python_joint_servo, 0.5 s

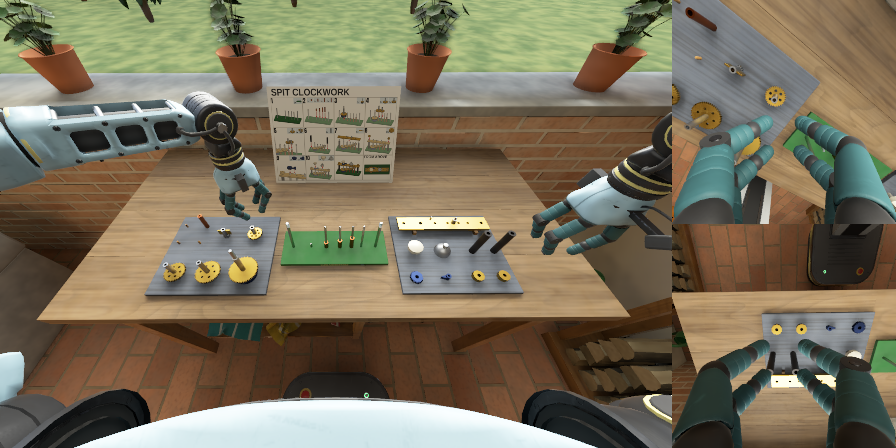R joints 28 103 -19 119 -75 92 114, 359 -408 207, 0 0 -100, 0 100 0, 29, tips 19 -22 131, 19 22 131, -19 22 131, -19 -22 131. L joints 114 44 -118 97 -74 77 -8, 498 208 144, 0 0 -100, 58 -81 0, 22, tips 19 19 131, 19 -19 131, -19 -19 131, -19 19 131. Torso joints 679. Base. Head 0 52. Camera 128 -1 552, 61 0 -79, 0 -100 0
right.servo_j([0.494, 1.806, -0.340, 2.076, -1.309, 1.612, 1.986])
right.gripper.move(0.029)
right.move_thumb(0.019, -0.022, 0.131)
right.move_index(0.019, 0.022, 0.131)
right.move_middle(-0.019, 0.022, 0.131)
right.move_ring(-0.019, -0.022, 0.131)
left.servo_j([1.992, 0.772, -2.060, 1.693, -1.291, 1.351, -0.135])
left.gripper.move(0.022)
left.move_thumb(0.019, 0.019, 0.131)
left.move_index(0.019, -0.019, 0.131)
left.move_middle(-0.019, -0.019, 0.131)
left.move_ring(-0.019, 0.019, 0.131)
torso.move(0.679)
base.move(0.000, 0.000, 0.000)
head.move(0.001, 0.907)

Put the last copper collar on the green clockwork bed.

right.servo_j([0.493, 1.804, -0.334, 2.076, -1.309, 1.617, 1.988])
right.move_thumb(0.019, -0.023, 0.131)
right.move_index(0.019, 0.023, 0.131)
right.move_middle(-0.019, 0.023, 0.131)
right.move_ring(-0.019, -0.023, 0.131)
left.servo_j([1.997, 0.976, -2.130, 1.518, -1.326, 1.392, -0.673])
left.move_middle(-0.019, -0.018, 0.131)
torso.move(0.678)
